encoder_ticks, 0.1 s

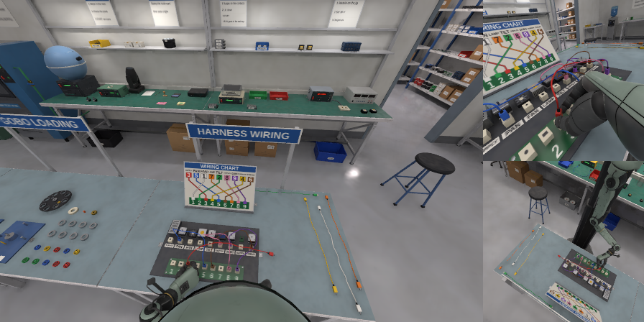R joints -65 -3 76 -56 -86 164, 422 228 848, 68 17 -72, 29 -96 4, 0, tips 20 43 148, 21 70 150, 8 54 76, -14 52 67. Torso joints 823. Base. Head -6 42. Camera 113 -9 1810, 74 -7 -67, -10 -100 0
1303,2015,2911,1406,1066,3917,0,20,43,148,21,70,150,8,54,76,-14,52,67,823,0,0,2048,1983,2526

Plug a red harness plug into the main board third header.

1304,2021,2898,1407,1072,3922,0,23,66,140,25,48,142,8,54,76,-14,52,67,823,0,0,2048,1982,2526
